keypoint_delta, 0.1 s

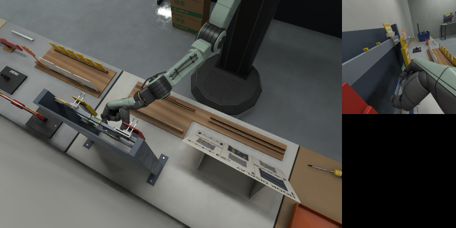R -299 764 275, -40 60 -70, -87 -1 49, 28, tips 20 23 148, 20 87 150, 8 54 76, -13 52 68. Base. Camera 997, -8 91 40, 100 8 0

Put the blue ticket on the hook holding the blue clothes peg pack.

R496494491493515519519514504t501513498i501487498m500499500r500500500 B500500500
